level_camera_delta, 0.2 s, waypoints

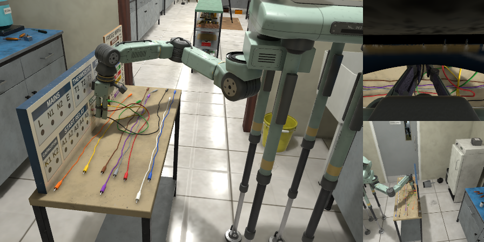R -295 555 1028, -17 99 1, 11 0 99, 10. Base. Camera 1410, 2 49 87, 100 -4 0

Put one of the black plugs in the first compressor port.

R492499501500500501490
